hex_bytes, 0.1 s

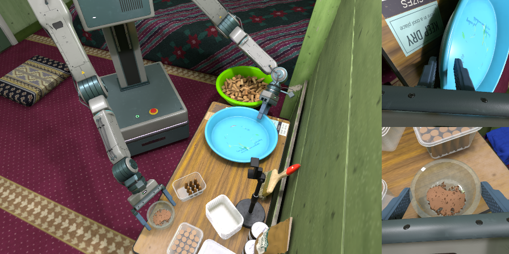R -151 890 355, 55 64 -53, -69 0 -72, 110. L 296 895 823, -40 70 -59, -56 -69 -45, 27. Camera 927, -4 76 65, 100 5 0

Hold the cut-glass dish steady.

82B80479680080080000080780679D800800800C0B
